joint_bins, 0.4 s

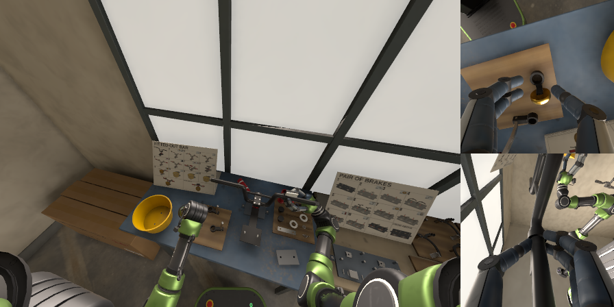R joints 36 7 71 123 -87 161, 488 -267 1013, 6 92 38, -91 20 -36, 12, tips 0 -13 142, 12 18 145, -12 14 146. L joints -16 -9 118 -38 -92 -116, 424 194 856, 0 0 -100, 56 83 0, 44, tips 0 31 146, 12 -30 147, -12 -30 147. Torso joints 642. Base. Camera 114 0 1652, 72 1 -69, 1 -100 0

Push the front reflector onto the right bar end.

123 126 132 129 133 126 0 128 129 127 128 127 128 128 127 127 128 128 128 128 128 128 88 128 128 128 128 128 128 128 128 128 128 128 128 128
